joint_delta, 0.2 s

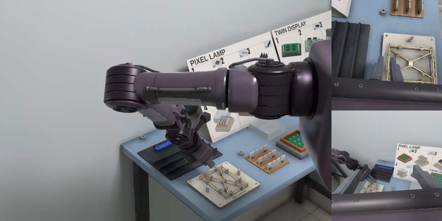R joints 51 54 -28 140 -58 -11 -78, 429 -10 463, 49 79 -37, 85 -53 -2, 110. L joints 75 78 -118 104 -18 7 -124, 439 288 56, 34 -48 -81, -81 -58 0, 13. Torso joints 812. Base. Camera -803 468 991, 86 -3 -51, -4 -100 0

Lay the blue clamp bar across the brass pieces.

R500499499498500500498500 L525476525441451545511515 B500500500
